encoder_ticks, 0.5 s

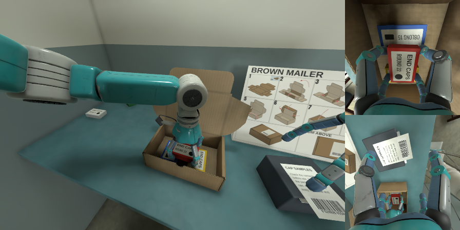R joints 59 52 -64 122 74 -91 -55, 359 -189 962, 0 1 -100, -69 72 1, 126, tips 0 -73 123, 73 0 123, 0 72 123, -72 0 123. L joints 50 23 -67 87 55 -86 -65, 407 80 820, 0 0 -100, 69 72 -1, 85, tips 0 50 123, 45 0 123, 0 -48 123, -47 0 123. Torso joints 529. Base. Head 21 35. Camera 159 31 1141, 77 29 -57, 35 -94 0
2716,2640,1317,3440,2893,1011,1426,126,0,-73,123,73,0,123,0,72,123,-72,0,123,2619,2307,1287,3041,2669,1069,1311,85,0,50,123,45,0,123,0,-48,123,-47,0,123,529,0,0,2048,2283,2441

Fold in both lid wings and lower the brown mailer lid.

2716,2639,1317,3439,2893,1011,1426,126,0,-73,123,74,0,123,0,72,124,-72,0,124,2657,2334,1324,3120,2714,996,1346,111,0,62,124,63,0,123,0,-63,123,-62,0,123,529,0,0,2048,2283,2442
